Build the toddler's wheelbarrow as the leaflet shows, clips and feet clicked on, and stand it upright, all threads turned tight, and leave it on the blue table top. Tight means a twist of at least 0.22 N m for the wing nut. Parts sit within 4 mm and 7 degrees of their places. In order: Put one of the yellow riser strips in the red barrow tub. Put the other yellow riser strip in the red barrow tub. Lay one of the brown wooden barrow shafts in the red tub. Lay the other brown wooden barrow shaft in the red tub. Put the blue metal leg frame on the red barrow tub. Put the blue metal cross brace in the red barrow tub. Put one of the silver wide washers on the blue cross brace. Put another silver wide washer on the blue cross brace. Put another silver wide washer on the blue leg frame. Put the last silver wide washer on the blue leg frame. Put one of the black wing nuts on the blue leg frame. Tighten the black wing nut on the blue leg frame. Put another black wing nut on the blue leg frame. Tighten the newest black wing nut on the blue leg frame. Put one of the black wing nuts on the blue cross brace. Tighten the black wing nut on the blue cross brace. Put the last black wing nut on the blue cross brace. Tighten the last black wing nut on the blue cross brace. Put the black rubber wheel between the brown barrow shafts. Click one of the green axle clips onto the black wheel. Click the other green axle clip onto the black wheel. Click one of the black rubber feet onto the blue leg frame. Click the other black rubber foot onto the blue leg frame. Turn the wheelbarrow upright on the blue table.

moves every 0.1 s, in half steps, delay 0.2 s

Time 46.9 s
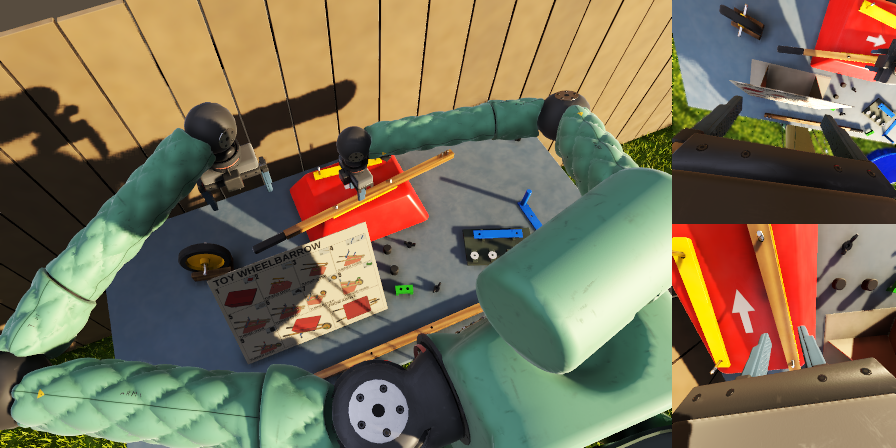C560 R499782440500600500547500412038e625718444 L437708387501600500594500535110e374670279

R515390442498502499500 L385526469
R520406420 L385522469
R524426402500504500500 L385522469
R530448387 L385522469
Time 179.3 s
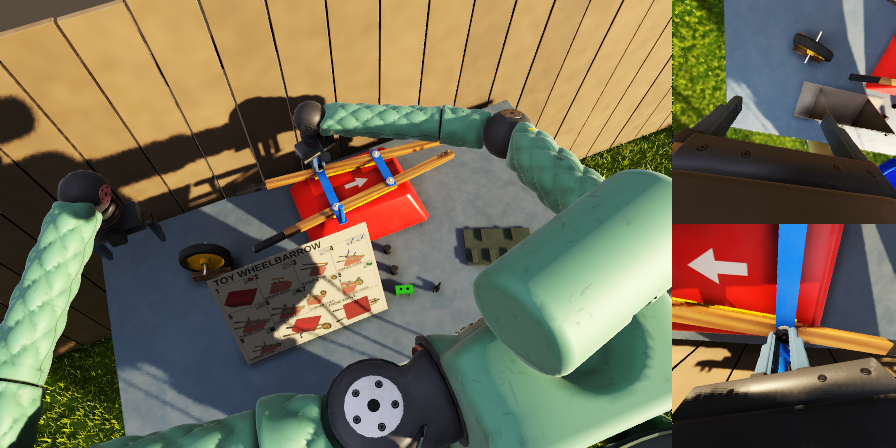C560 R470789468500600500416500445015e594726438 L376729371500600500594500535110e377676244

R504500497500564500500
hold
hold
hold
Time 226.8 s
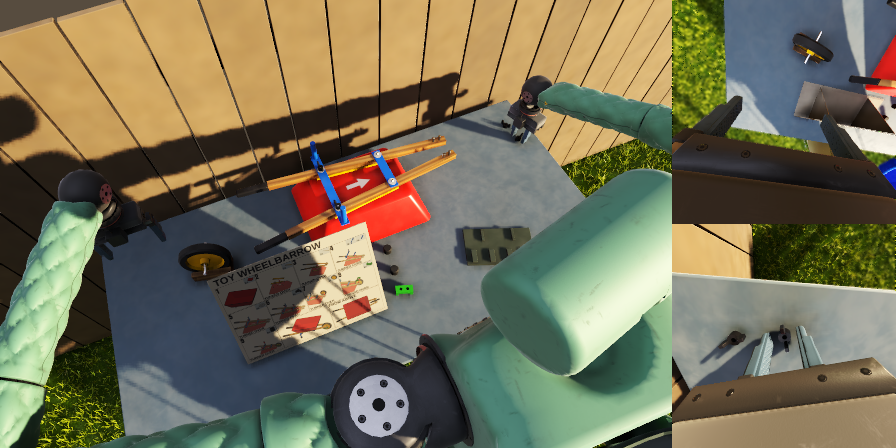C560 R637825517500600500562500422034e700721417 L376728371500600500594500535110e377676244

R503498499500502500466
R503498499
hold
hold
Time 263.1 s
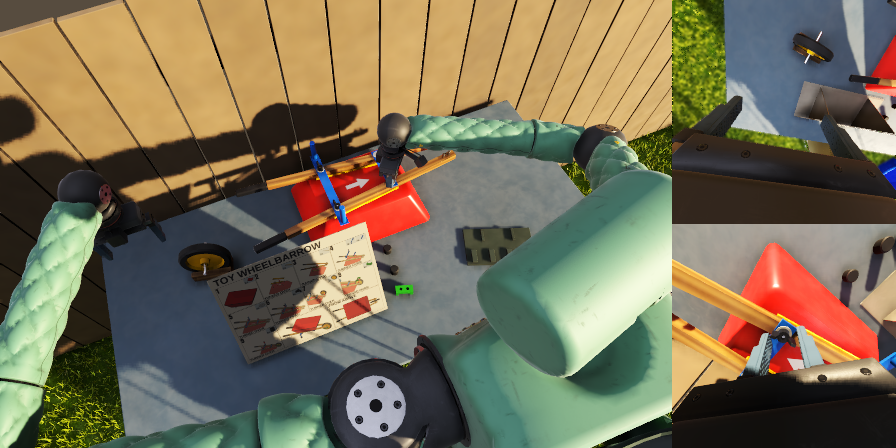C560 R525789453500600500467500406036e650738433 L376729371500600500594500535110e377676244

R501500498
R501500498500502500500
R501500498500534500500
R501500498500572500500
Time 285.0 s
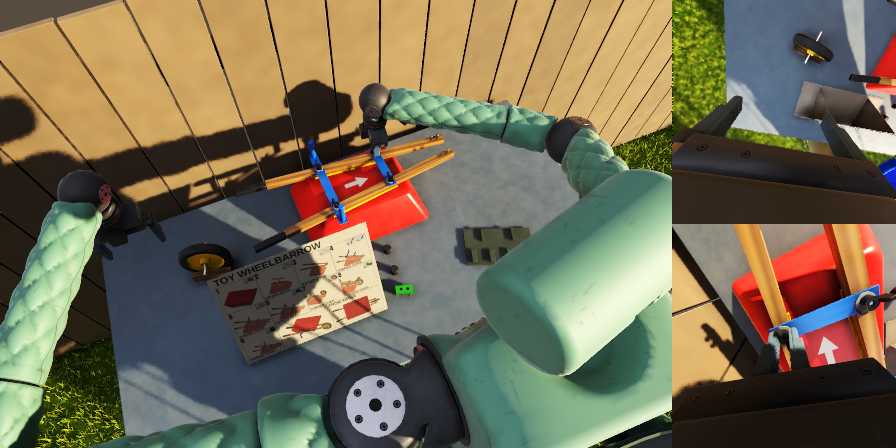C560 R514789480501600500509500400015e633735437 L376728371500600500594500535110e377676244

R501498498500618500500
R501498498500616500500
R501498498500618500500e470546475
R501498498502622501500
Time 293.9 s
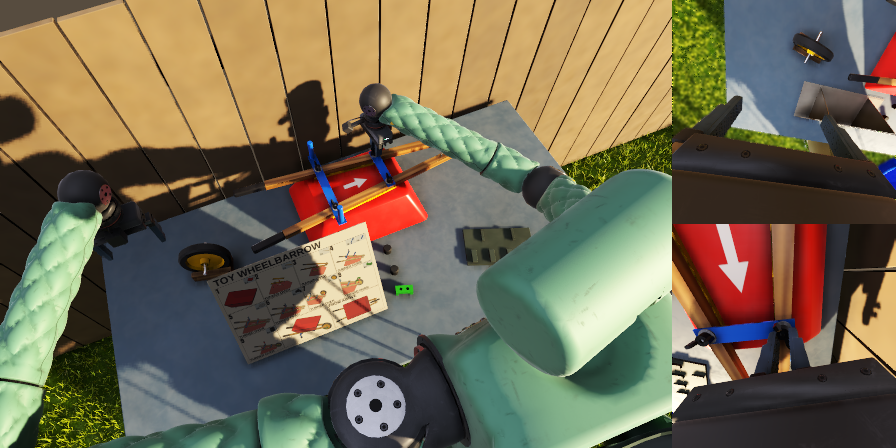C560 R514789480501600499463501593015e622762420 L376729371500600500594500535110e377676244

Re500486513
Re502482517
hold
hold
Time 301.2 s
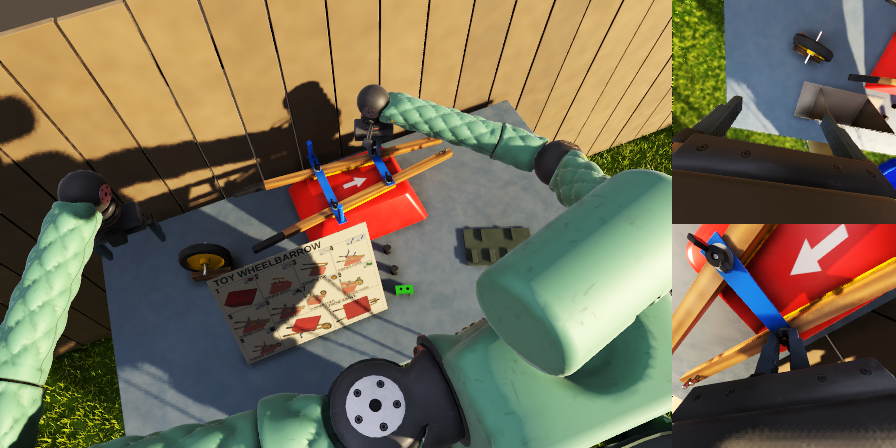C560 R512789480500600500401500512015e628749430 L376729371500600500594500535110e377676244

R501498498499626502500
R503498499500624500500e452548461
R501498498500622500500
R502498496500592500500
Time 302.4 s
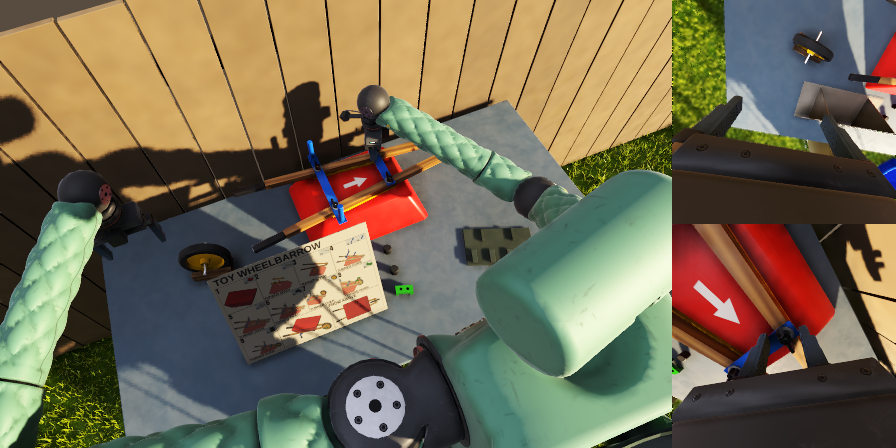C560 R512790480500600500507500600042e618766417 L376728371500600500594500535110e377676244

R504470500500382500500
R503472499499378502500e514446541
R503482499499380502500e511452535
R501490498499380502500e510454532
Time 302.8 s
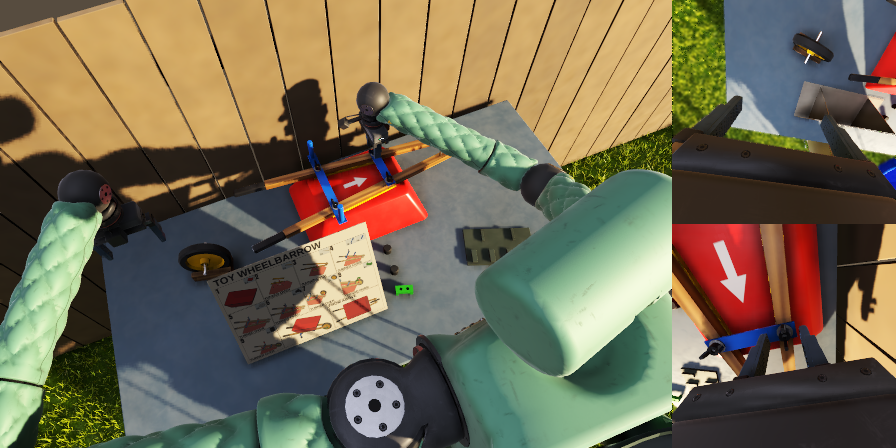C560 R512786480501600501453500588042e623758423 L376729371500600500594500535110e377676244

R503496499500378500500e508452531
R503496499500380500500
R503496499500380500500
R504496497499380502500
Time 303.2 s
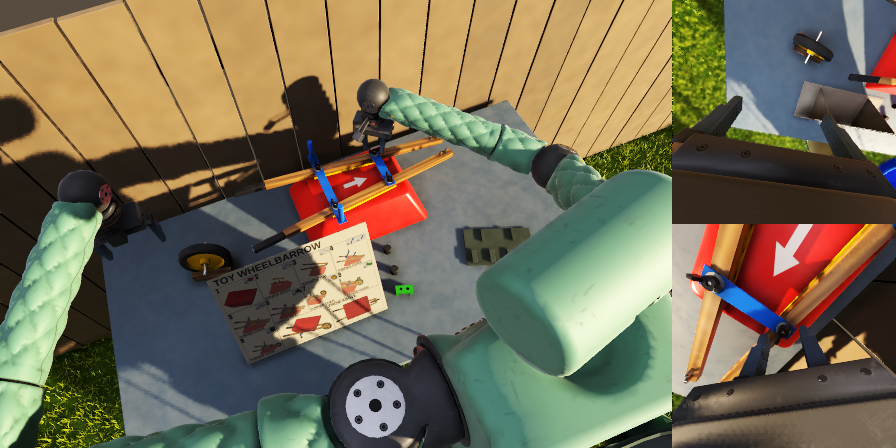C560 R512784480500600500402500520042e628748430 L376729371500600500594500535110e377676244

R504496497499382502500
R503496499500388500500e496470516
R501496498500428500500
R503498499500470500500
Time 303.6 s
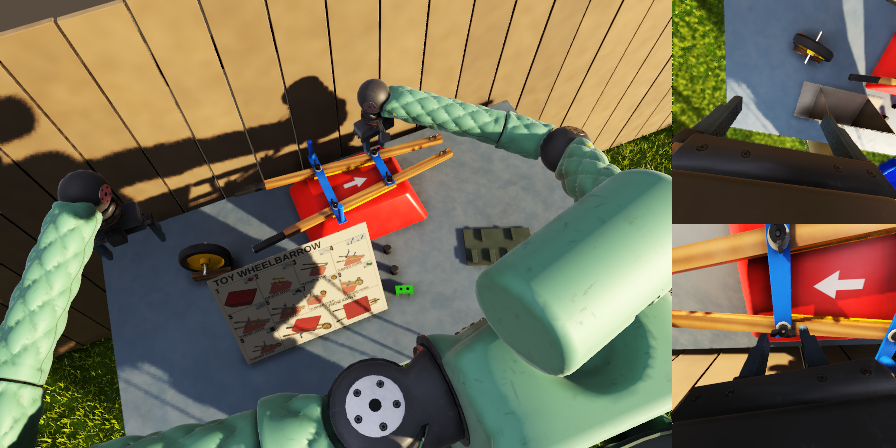C560 R512785480500600500422500438042e631739435 L376729371500600500594500535110e377676244

R503498499
hold
R503498499
R504512500
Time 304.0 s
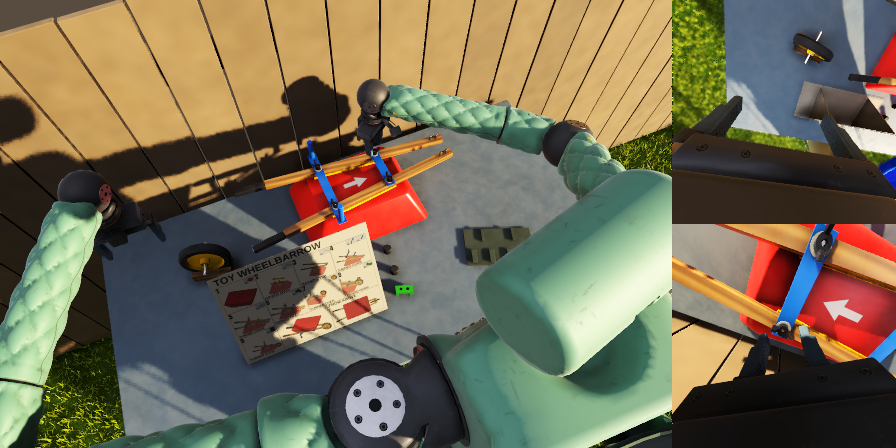C560 R512784480500600500446500416042e632736437 L376729371500600500594500535110e377676244

R504528500499502502494
R504528500
R504514500500500500460
R503500499500500500462
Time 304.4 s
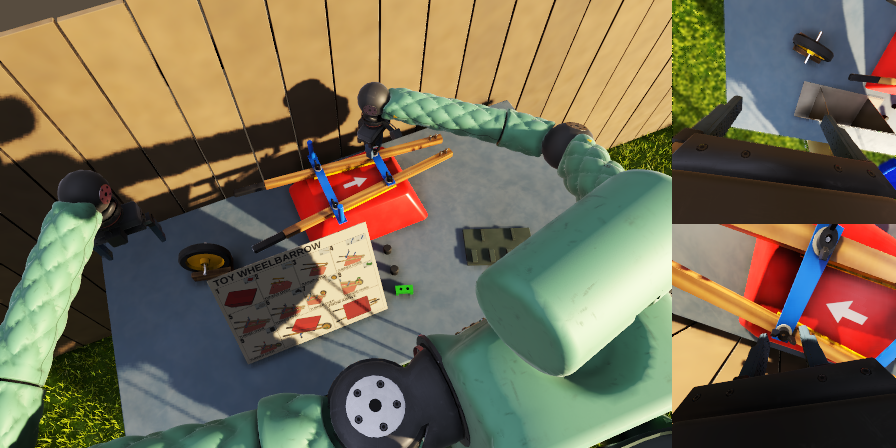C560 R513789480500600500446500416042e632738436 L376728371500600500594500535110e377676244

hold
hold
R500498500502504501500
R500498500502536501500
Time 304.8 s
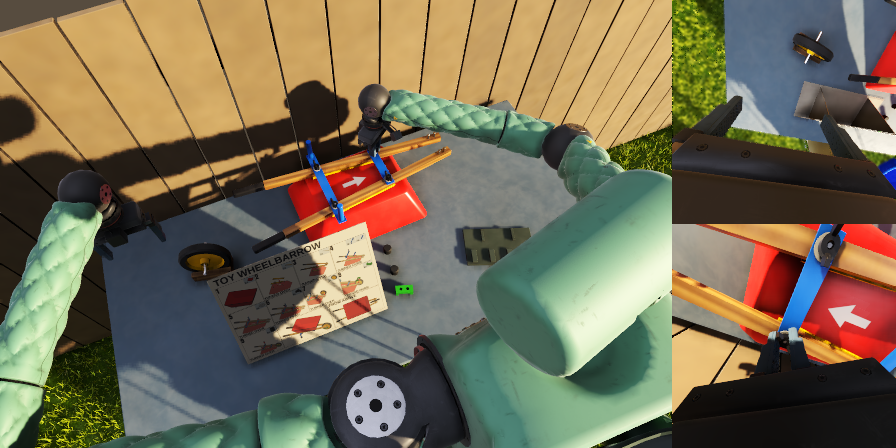C560 R513790480500600500446500416015e632738435 L376728371500600500594500535110e377676244

R500498500500572500500
R500498500500594500500
R502498501500598500500
R504498502501602498500
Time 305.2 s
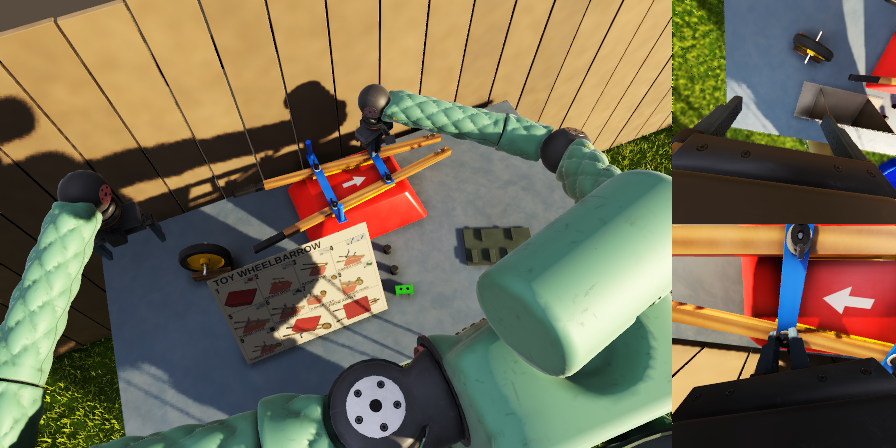C560 R513790480500600500421500438015e631740434 L376729371500600500594500535110e377676244

R505498503501596498500e473536479
R506498501501566498500
hold
R504498500501510498500
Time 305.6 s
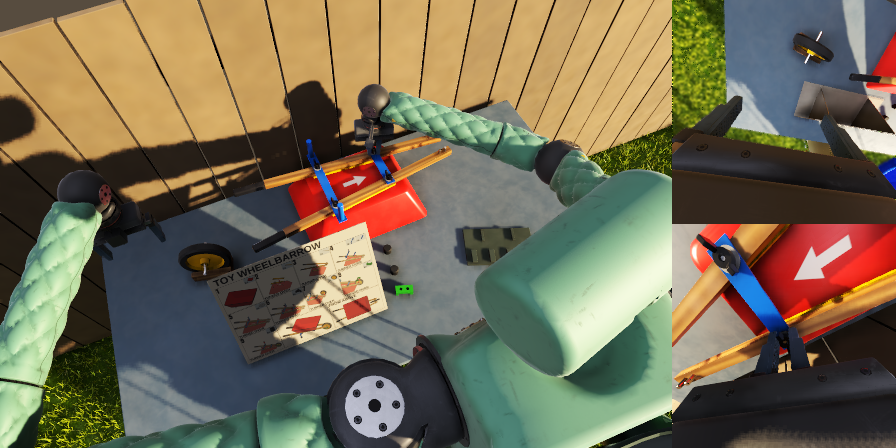C560 R512790480499600500400499500015e629747431 L376729371500600500594500535110e376676244

hold
R504498500501506498519
hold
hold
hold
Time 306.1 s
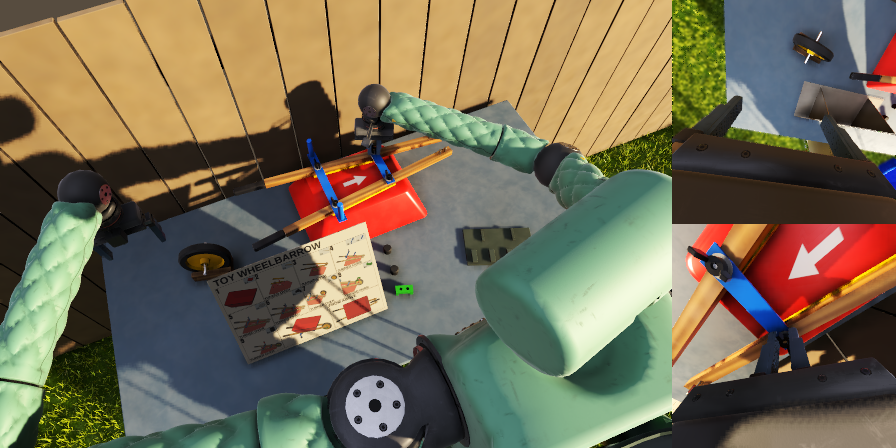C560 R512790480499600500400499505021e629749430 L376728371500600500594500535110e377676244

hold
hold
hold
R504480497 L506508505500490500460
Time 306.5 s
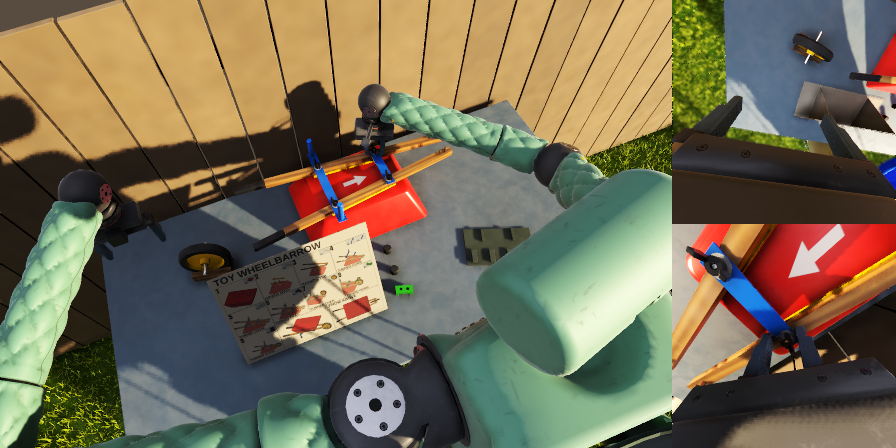C560 R513790480500600500400500507034e629749430 L376729371500600500594500535110e377676244

R508458497 L510524516500476500460
R530428498 L515546533500456500460
R557412494e544456523 L518562543500438500460e490508562
R591420491e581444522 L520570549500430500463
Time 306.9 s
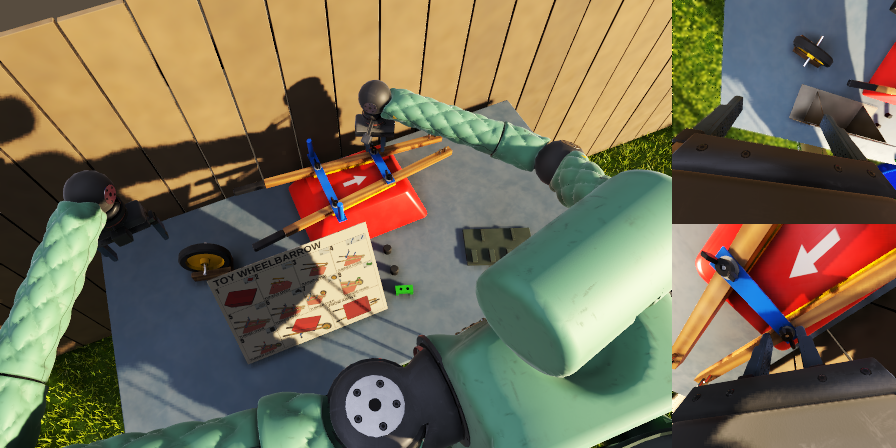C560 R514784480500600500400500507034e629747430 L377732374500600500588500547098e376676246

R617432489e609434517 L520572551502426501500
R627444486e614438506 L521574550502428501500
R628444484e609450494 L520574551502428501500
R626446485 L519576550500428500500
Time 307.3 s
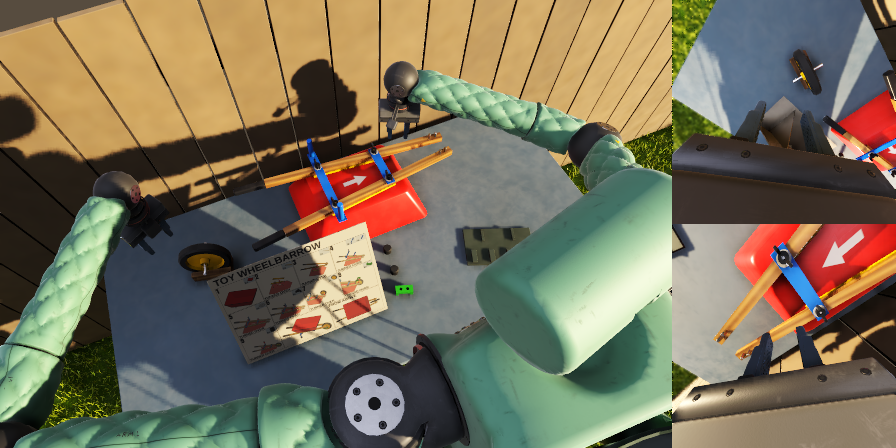C560 R533769478500600501400500507034e647737434 L380748385501600500554500584050e374678257

R629444487 L517582550500428500500
R629446487 L514594541500440500500
R627446486 L513598532502454501500
R627446486 L510580516502474501500
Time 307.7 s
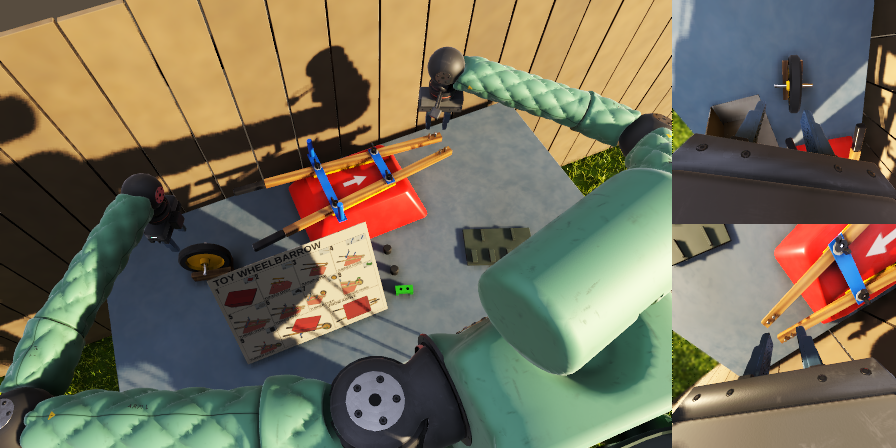C560 R559757476500600501400500507034e672727431 L383766395501600500506500600050e374683270

R630444485 L505554503
R626446485 L502522496
R626446485
R629446487
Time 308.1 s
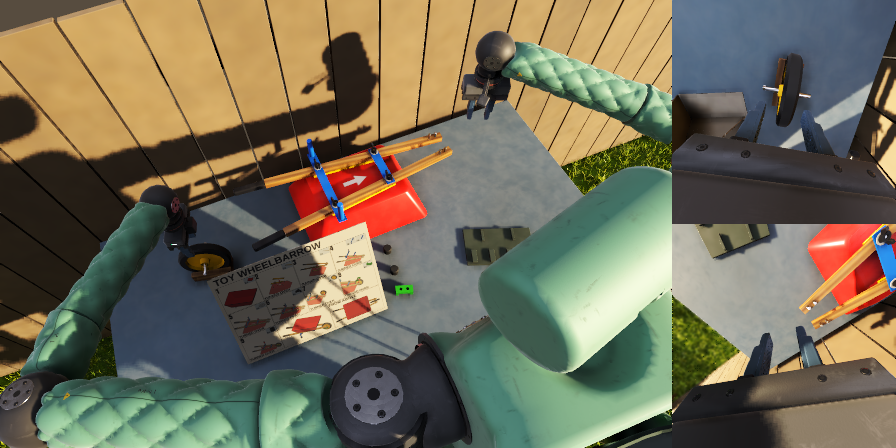C560 R585747473500600500400500507034e696718421 L385782399501600500489500599050e374689277

R628448488
R619450488
R610452488
R584462490
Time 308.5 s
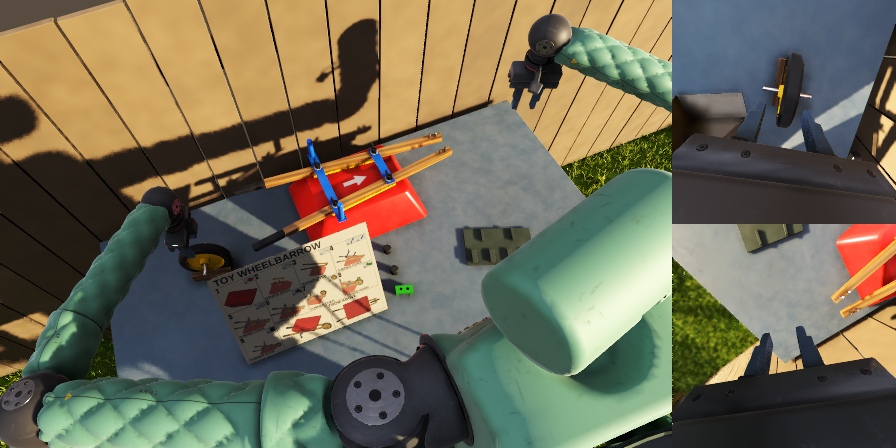C560 R612736471500600500400500507034e717706408 L385782399501600500490500599050e374689277

R554476492
R527488496
hold
hold
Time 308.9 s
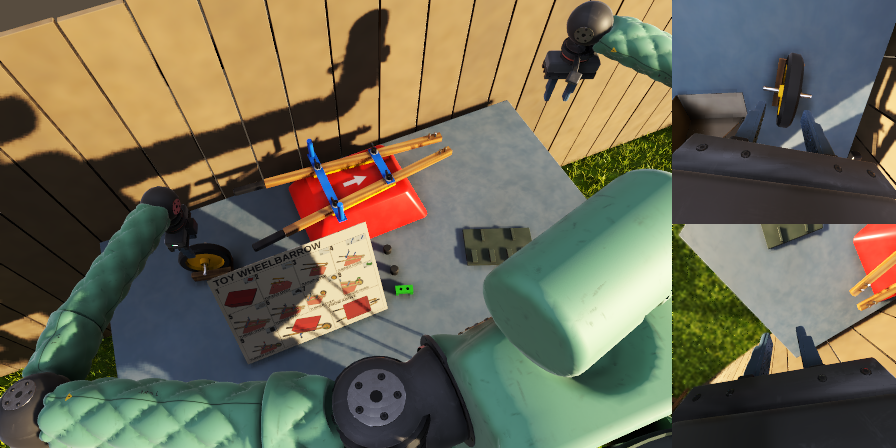C560 R628729469500600500400500507034e729696397 L385782399500600500490500599050e374690277

hold
L501496498
hold
hold
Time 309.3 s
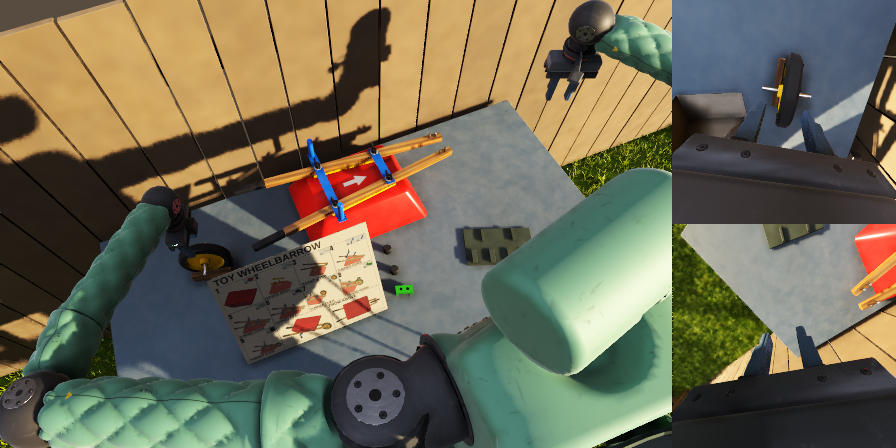C560 R628729469500600500400500507034e729695396 L385782399501600500490500599050e374690277

hold
L499498497
hold
L499498497
hold
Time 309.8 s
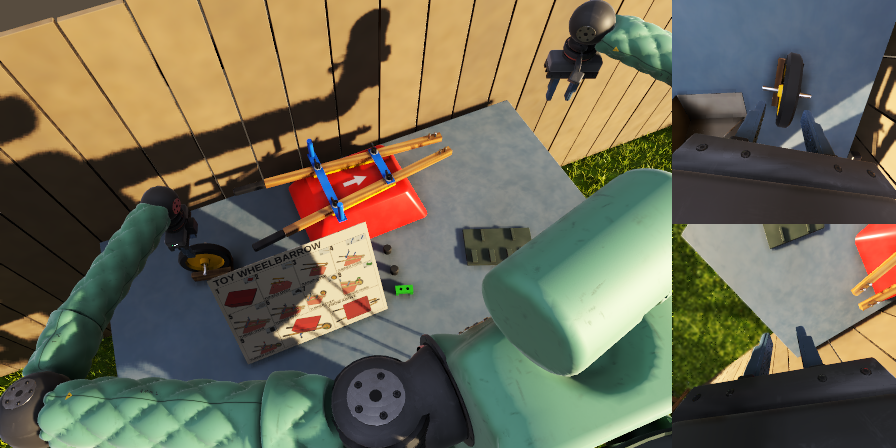C560 R628729469500600500400500507034e729695396 L385782399500600500490500599050e374690277

hold
hold
L504510505499496502500
L506522510499494502500
L508530511500494500500
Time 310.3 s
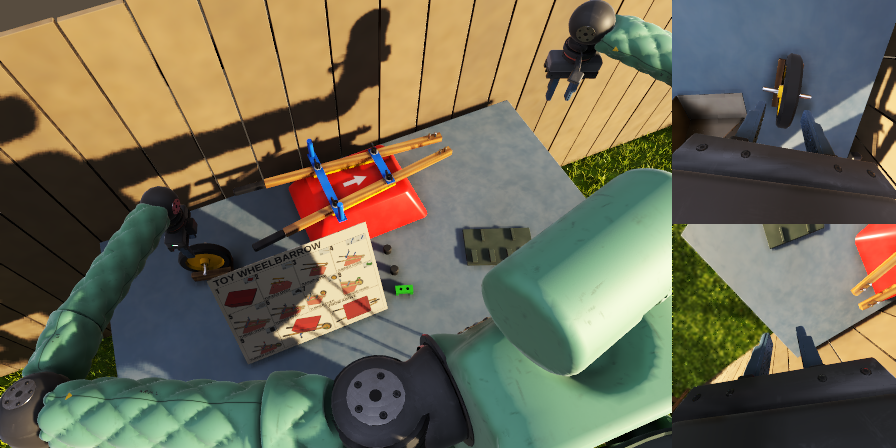C560 R628729469500600500400500507034e729695396 L384782399500600500490500599050e374690277

L503530506e503510529
L502532501500498500500
L501526498
L502524496
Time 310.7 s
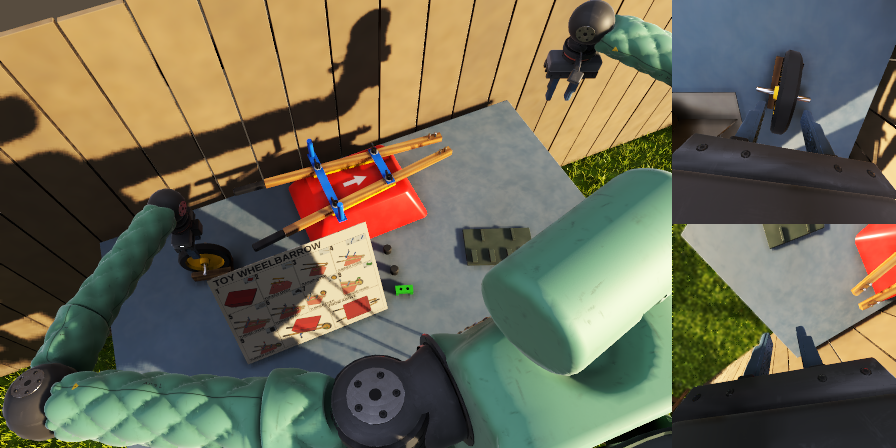C560 R628729469500600500400500507034e729696396 L385789401500600500486500599050e375692281

L502520496
L501512498
hold
hold
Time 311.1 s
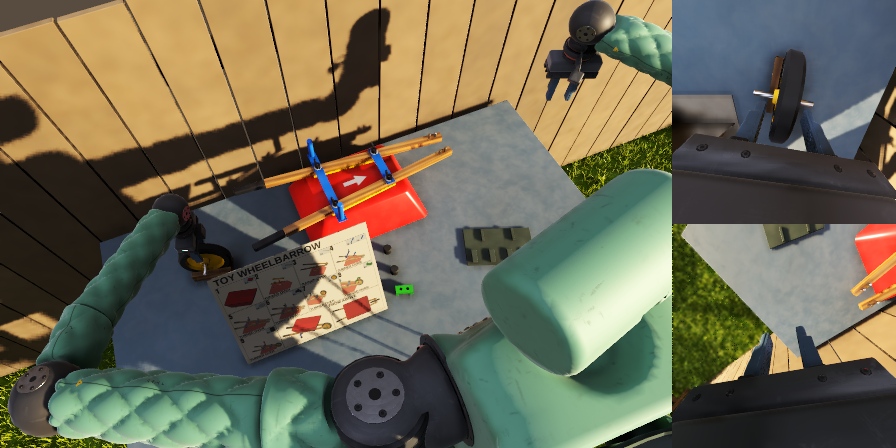C560 R628729469500600500400500507034e729696396 L386794401500600500486500599050e375693283

L499496497500500500460
L499496497500500500460
L501496498500500500460
L501496498500500500465
hold
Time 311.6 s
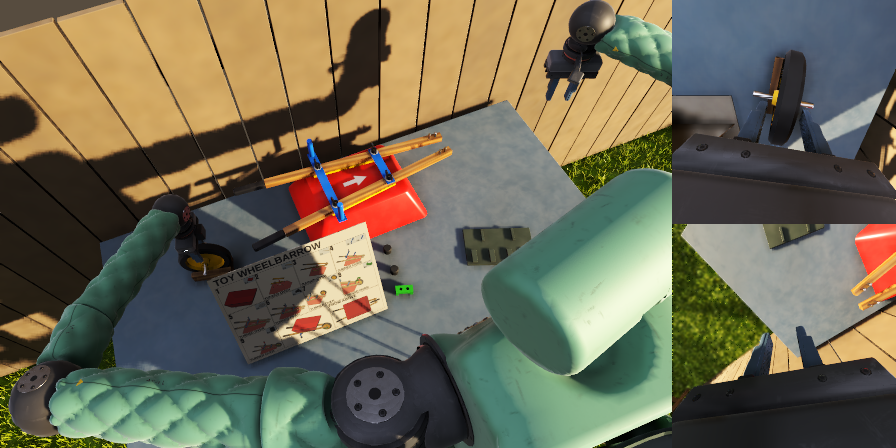C560 R628729469500600500400500507034e729696396 L386795401500600500486500599035e375694283

hold
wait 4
L501480498
L501458498
L504420500
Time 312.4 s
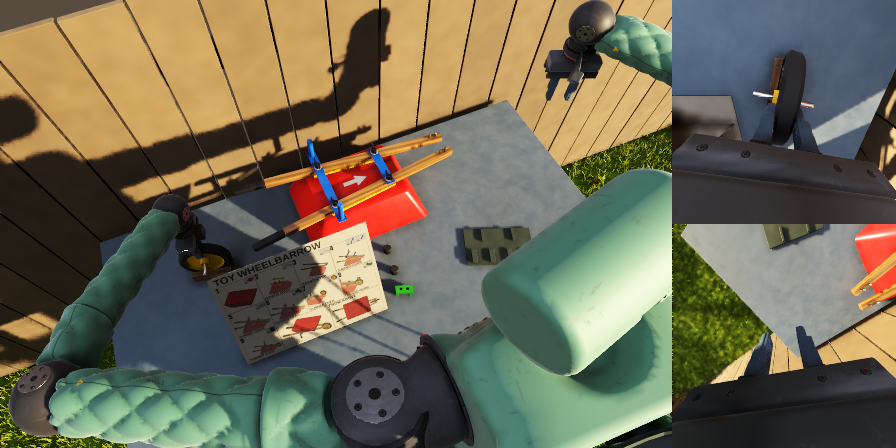C560 R628729469500600500400500507034e729696396 L386795401500600500486500599024e375694283

L510390503500502500500e496470498
L520374508500508500500e496464503
L531372514500516500500e498468512
L551378523500524500500e500474530
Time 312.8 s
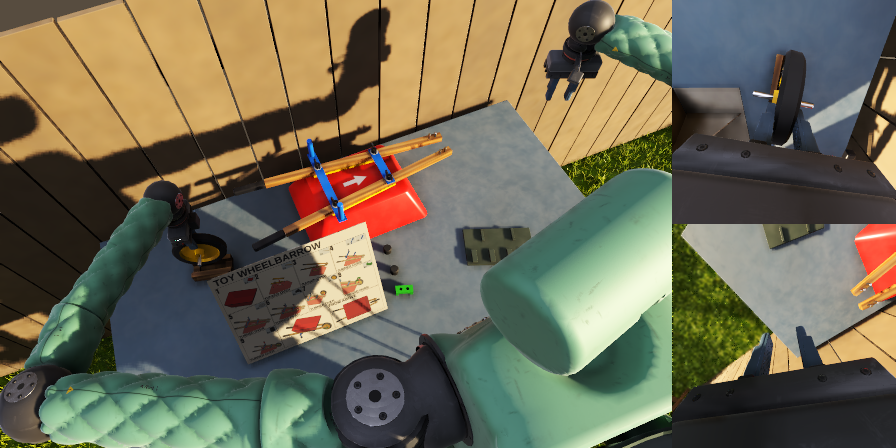C560 R628729469500600500400500507034e730696396 L387777402500600500487500599024e374689280

L567392531500530500500e503480547
L587408541500540500500e505482564
L599428548500546500500
L611454552500552500500
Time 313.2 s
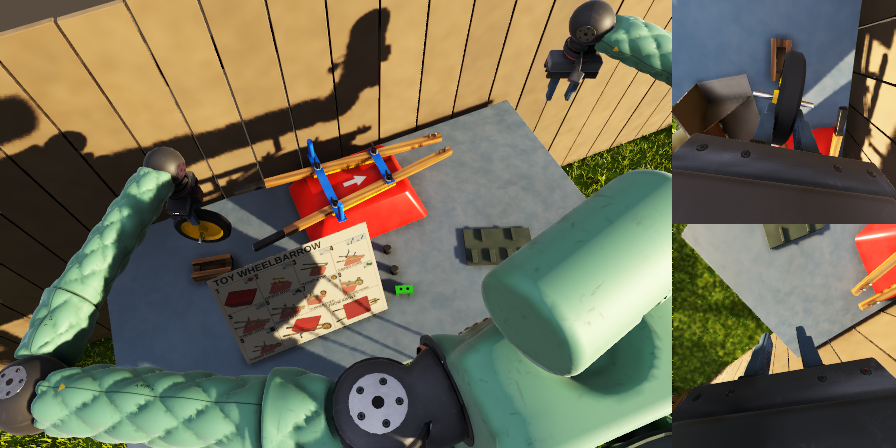C560 R628729469500600500400500507034e729696396 L398753407500600500506500600024e374683282

L616472554501554498500
L619486553501554498500e522500604
L621492554500556500500
L618494555500556500500
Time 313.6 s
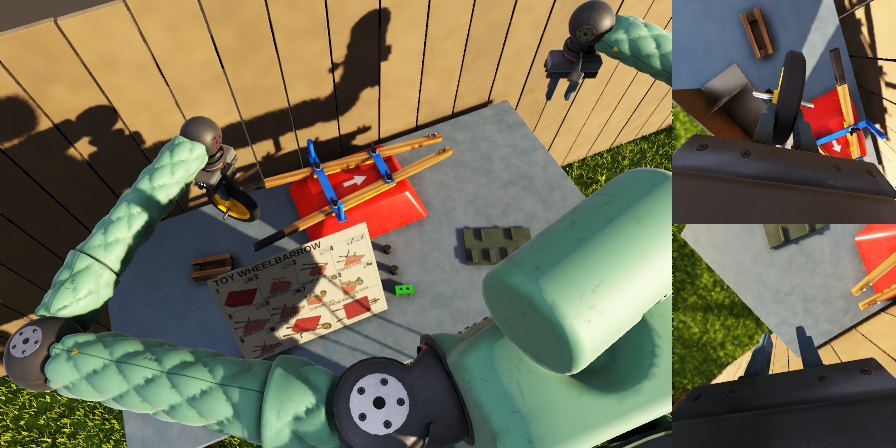C560 R628729469500600500400500507034e729696396 L421745419500600500543500590024e376681298

L618496555501556498500e537508610
L618496555501556498500e544506614
L619496553500556500500e550508615
L617496553500554500500e556508613
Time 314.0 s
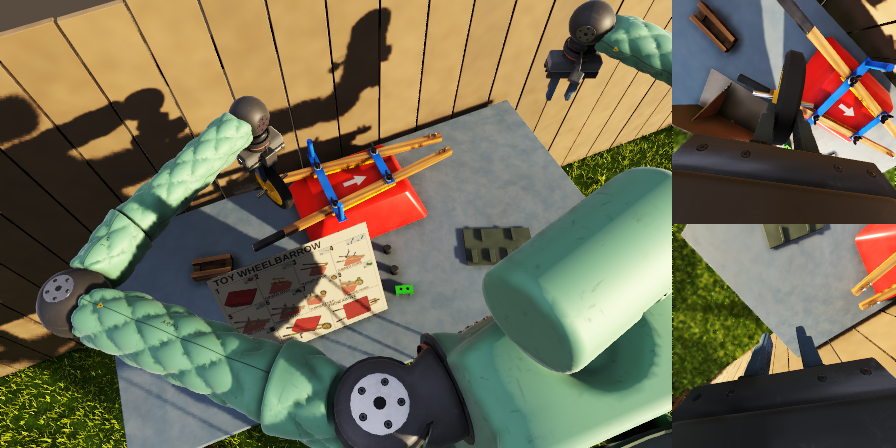C560 R628729469500600500400500507034e730695396 L446745431500600499576500565024e382682319

L619496553503556499500e561502611
L614496553503554499500
L616494554500556500500
L619496553500556500500e581508608
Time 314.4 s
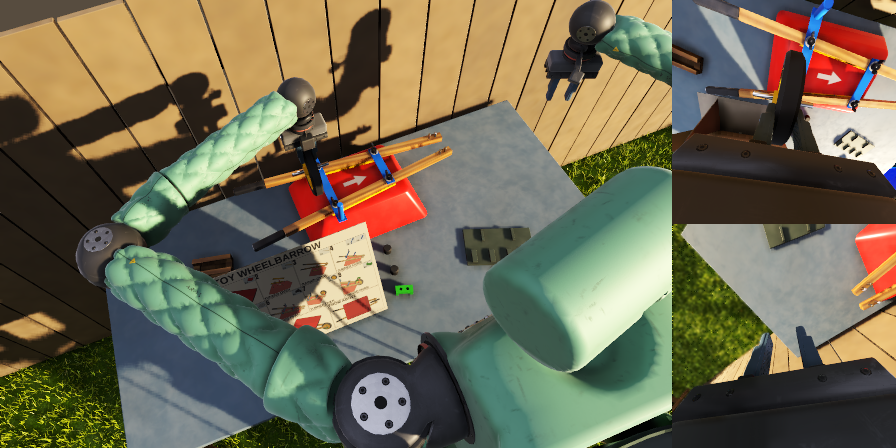C560 R628729470500600500400500507034e730696396 L471745443500600500595500530024e392682341

L619496553501556498500e587508605
L619496553501556498500e590502599
L616496554500556500500
L616496554502556501500
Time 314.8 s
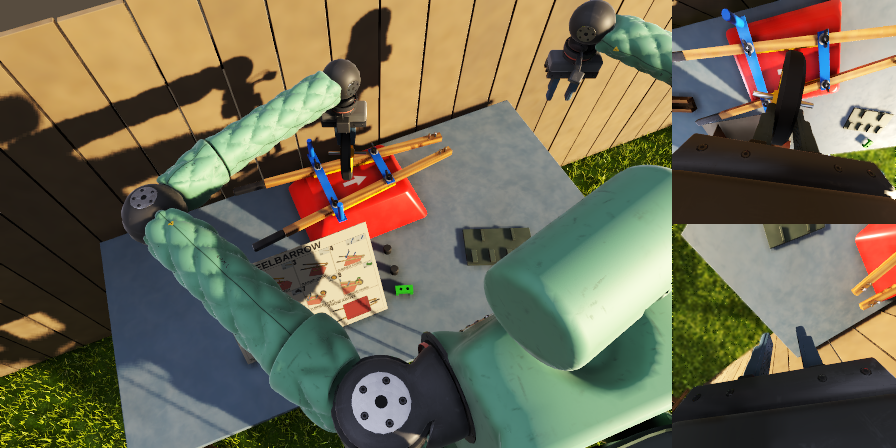C560 R628729470500600500400500507034e730695396 L497745456500600499599500489024e407682361

L618494555503556499500
L615494552501554498500e607506579
L617494553500556500500e616504577
L618494555502556501500e624502574
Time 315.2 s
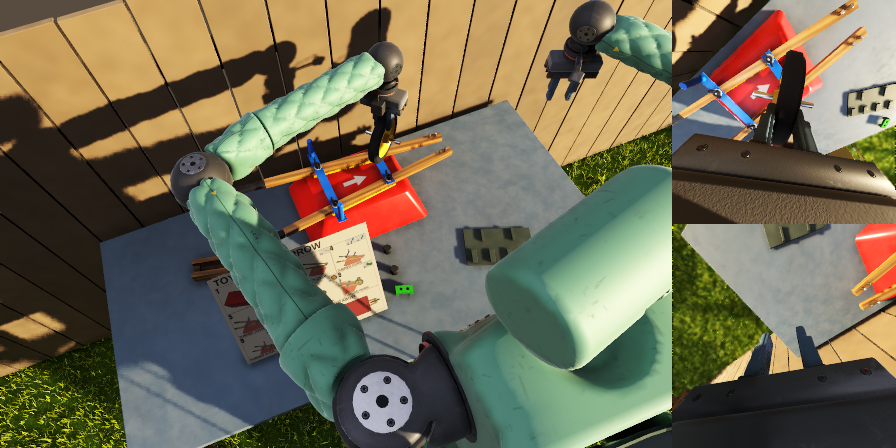C560 R628729470500600500400500507034e729696396 L521745468500600500587500450024e426683379

L616498554503556499500e624508565
L614510553501554498500e628516558
L605530549500550500500e630522553
L577564534502538501500e604544534
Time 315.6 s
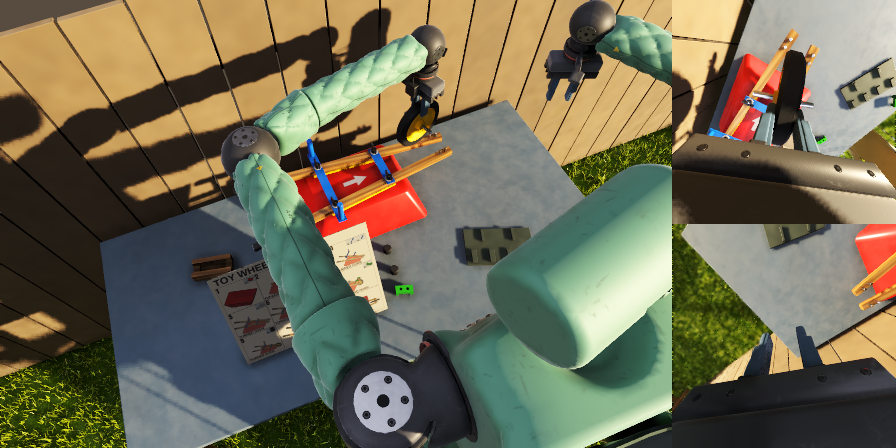C560 R628729469500600500400500507034e729695396 L547746480500600500559500420024e449682394

L546584520503524499500e576556522
L516576508501510498500e545550508
L500554500
L492520498
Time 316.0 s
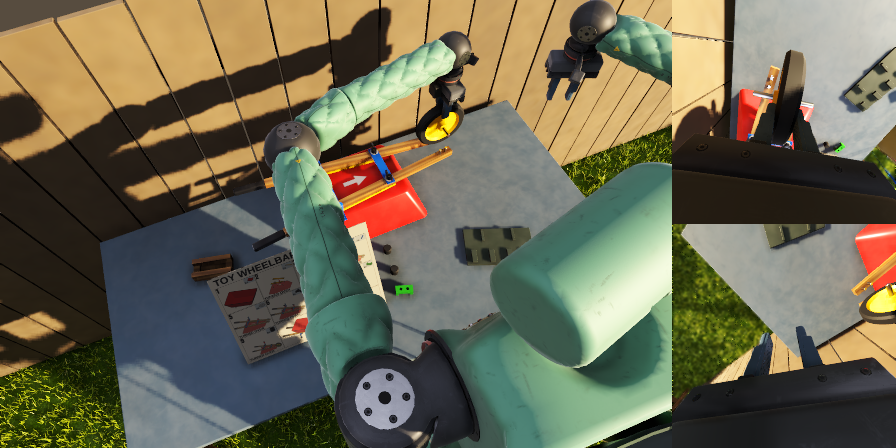C560 R628729470500600500400500507034e729695397 L562760487500600500538500408024e467688401

hold
L500496496
hold
hold
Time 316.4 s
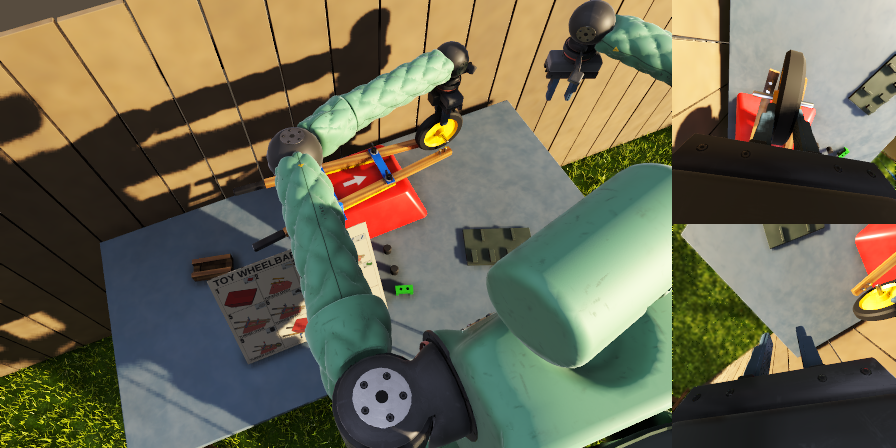C560 R628729469500600500400500507034e729695397 L561765488500600500538500408024e469693401

hold
hold
hold
L497494496
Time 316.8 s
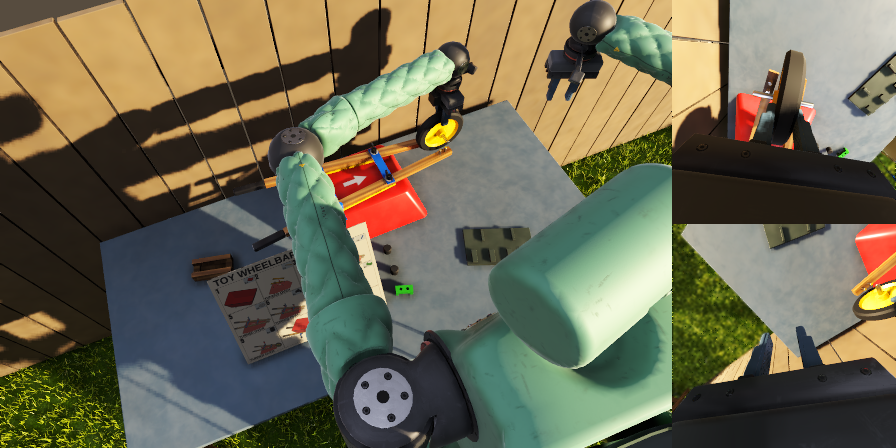C560 R628729469500600500400500507034e729696397 L562765488500600500538500408024e469693401

L496492495
hold
hold
hold
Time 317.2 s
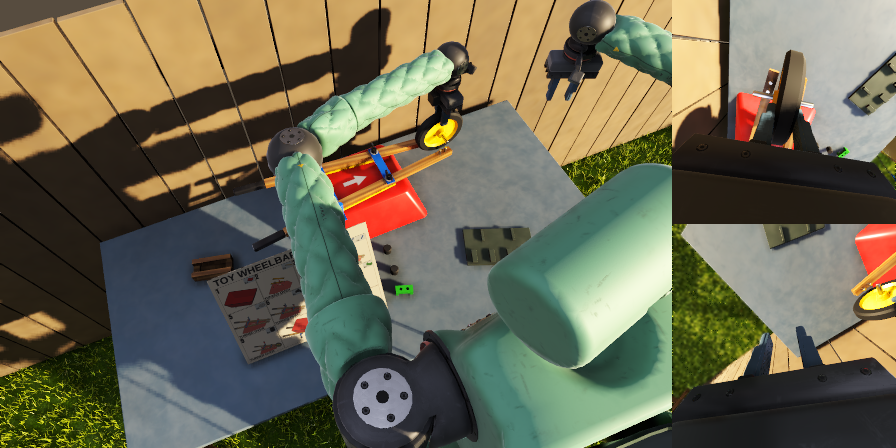C560 R628729469500600500400500507034e729696397 L561765487500600500538500408024e469693401

L498500495
L499504493500502500500
L499508493
L500512496
L499522497
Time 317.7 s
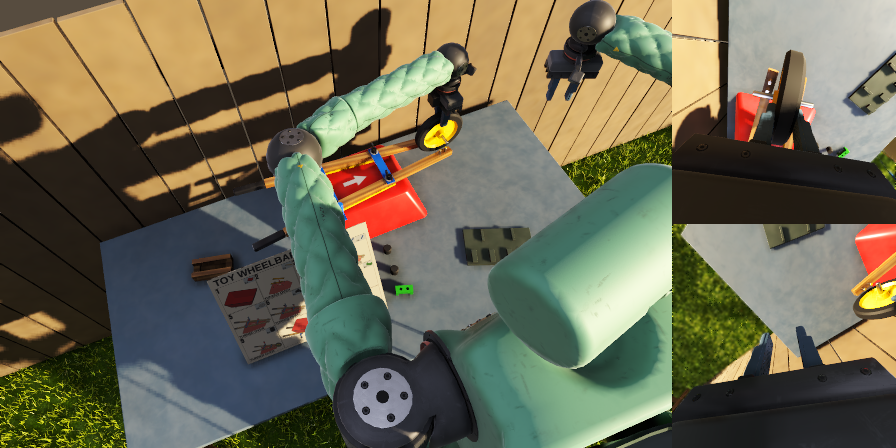C560 R628729469500600500400500507034e729696397 L561766487500600500538500407024e468693401

L498530499
L497536496
L498536495
L500530496e527518505
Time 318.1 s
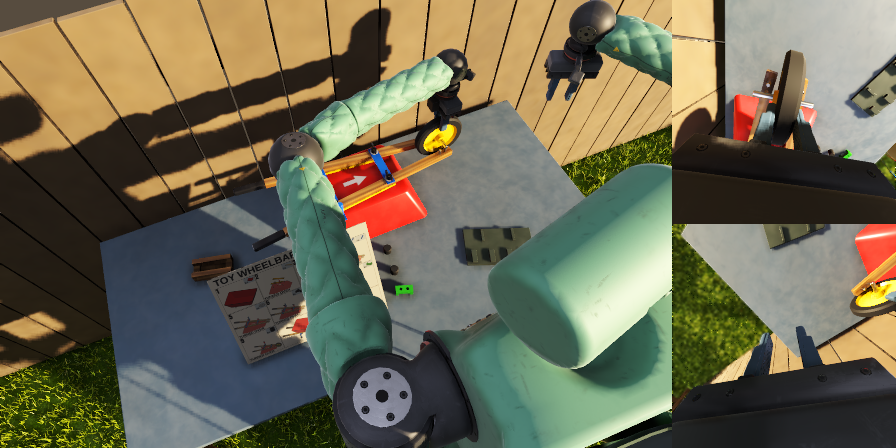C560 R628729469500600500400500507034e729696397 L561771487500600500537500407024e469696401

L499526497e527516505
hold
L497502496
hold
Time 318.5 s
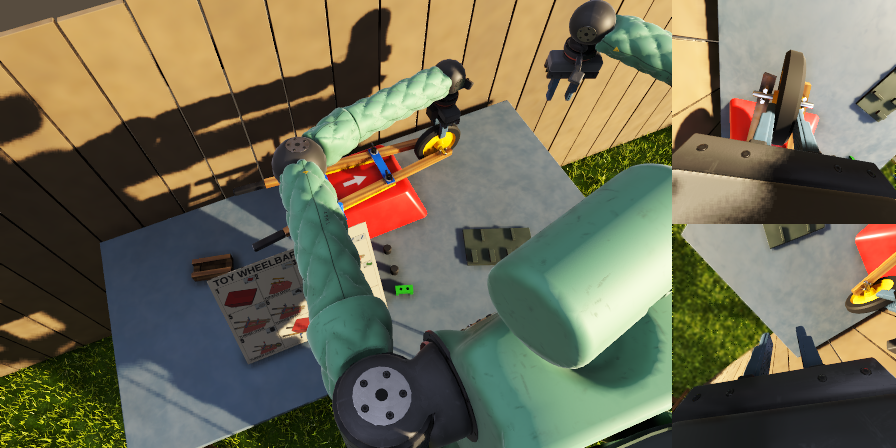C560 R628729469500600500400500507034e729696397 L561779487500600500538499407024e470700400

hold
L497498496499500502526
hold
hold
L497498496500500500500
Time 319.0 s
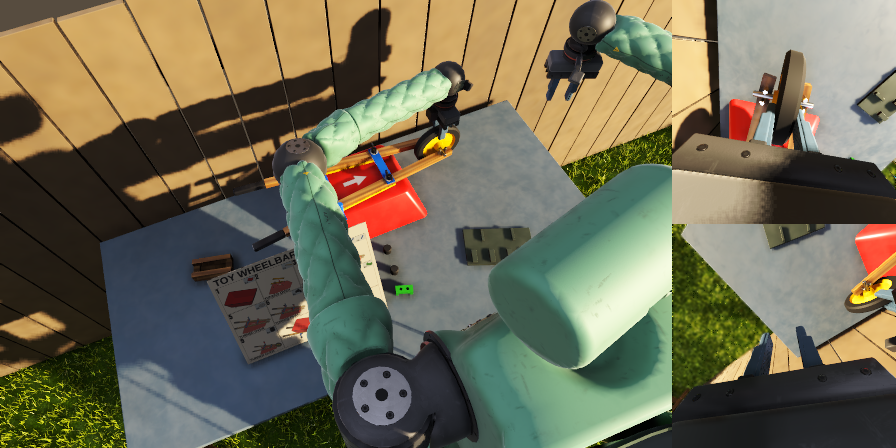C560 R628729469500600500400500507034e729696397 L561780487500600500538500407024e470700400

hold
hold
hold
hold
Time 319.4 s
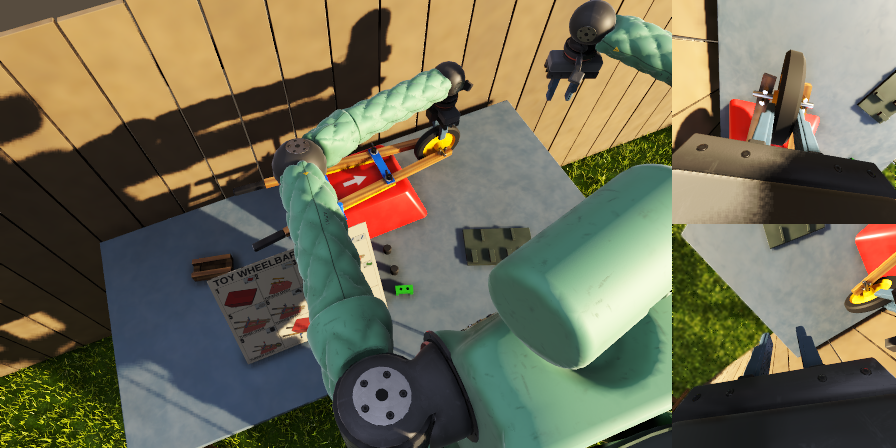C560 R628729469500600500400500507034e729696397 L561780487500600500538500407036e470700400

hold
hold
hold
L499496497
L501496498
